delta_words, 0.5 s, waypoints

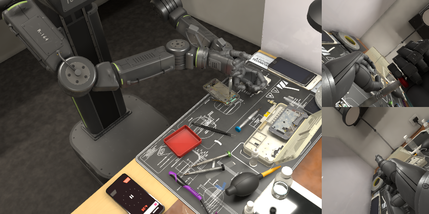R 180 592 690, 94 1 34, 34 2 -94, 0, tips 46 84 65, 19 39 47, 4 38 45, -11 35 39, -24 37 53. L 175 677 629, -19 0 -98, -98 0 19, 12, tips 14 -22 91, 15 -57 92, 5 -37 62, -9 -33 56, -18 -33 50. Base. Camera 763, -8 75 66, 99 11 0

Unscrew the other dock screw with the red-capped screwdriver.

R right 24 near 5 tipnear 1 tipleft 1t500500500i501502500m500502500r500501499l500501500 L right 21 down 3 near 6 open 1t500500500i499499500m500500500r500500500l500500500 B500500500
